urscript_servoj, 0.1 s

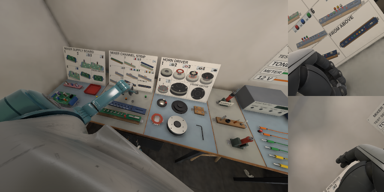R joints 9 44 20 106 121 -59 36, 439 -300 448, 0 100 10, 100 0 2, 96, tips 15 -12 123, 21 106 124, 4 106 125. L joints 7 34 -7 93 7 -62 46, 471 439 43, 6 3 -100, -84 -54 -7, 3, tips 15 -35 124, 24 -53 125, 6 -55 125. Torso joints 429. Base. Head 35 50. Camera 97 44 641, 53 37 -77, 57 -82 0
servoj([0.1640, 0.7653, 0.3517, 1.8453, 2.1166, -1.0259, 0.6358]) # right
rq_move(0) # right
set_thumb([0.015, -0.012, 0.123]) # right
set_index([0.021, 0.106, 0.124]) # right
set_middle([0.004, 0.106, 0.125]) # right
servoj([0.1191, 0.6016, -0.1152, 1.6270, 0.1179, -1.0845, 0.8085]) # left
rq_move(246) # left
set_thumb([0.015, -0.035, 0.124]) # left
set_index([0.024, -0.053, 0.125]) # left
set_middle([0.006, -0.055, 0.125]) # left
set_torso([0.429])
set_base([0.000, 0.000, 0.0000])
set_head([0.6110, 0.8721])

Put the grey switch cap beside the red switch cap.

servoj([0.1637, 0.7652, 0.3525, 1.8444, 2.1173, -1.0268, 0.6347]) # right
servoj([-0.1204, 0.4820, -0.0303, 1.9289, -0.2383, -1.0983, 1.0618]) # left
rq_move(254) # left
set_thumb([0.016, -0.045, 0.121]) # left
set_index([0.023, -0.050, 0.124]) # left
set_middle([0.006, -0.051, 0.123]) # left
set_head([0.6121, 0.8722])
